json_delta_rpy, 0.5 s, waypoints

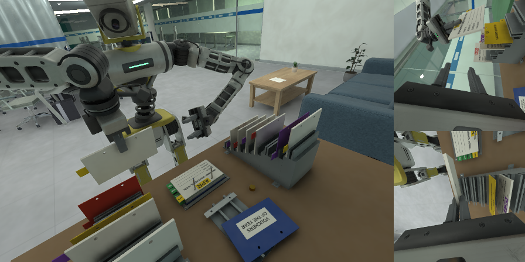R 375 -184 291, -21 2 -98, 98 3 -21, 4. L 375 20 249, 49 -82 28, 40 -7 -91, 42. Base. Camera 795 -216 544, -71 45 -54, 59 80 -11

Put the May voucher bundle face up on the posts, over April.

{"right": {"position": {"x": 13.9, "y": 83.6, "z": 26.4}, "rotation": {"roll": 0.6, "pitch": 19.4, "yaw": -7.9}, "grip": 0.00}, "left": {"position": {"x": -47.9, "y": -31.0, "z": -11.7}, "rotation": {"roll": -1.9, "pitch": -13.4, "yaw": -2.0}}}
